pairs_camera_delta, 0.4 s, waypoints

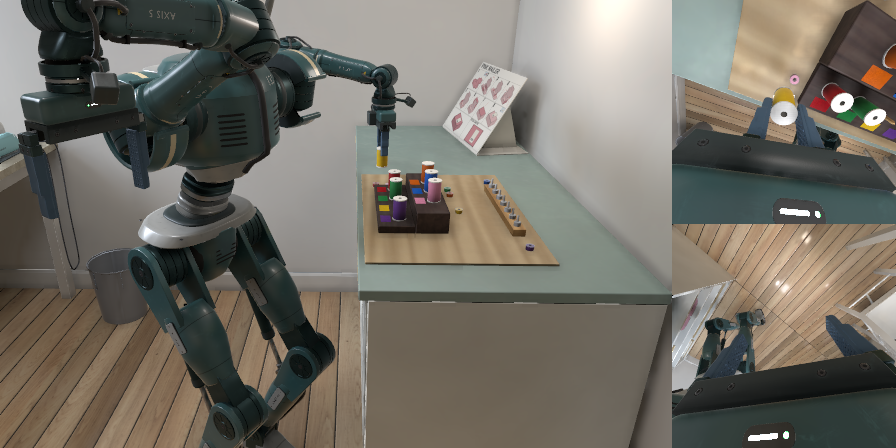R -283 -39 661, 0 92 40, -59 33 -74, 110. L 135 -215 1612, 1 92 40, 15 40 -91, 33. Base. Camera 568, 0 -92 -40

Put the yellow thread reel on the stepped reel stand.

R: position x=+0 y=+0 z=+0 | L: position x=+16 y=+27 z=-155 rotation rx=-0.1 ry=-0.1 rz=+0.3 grip=-6 | base forward=+0 left=+0 turn_left=+0.0
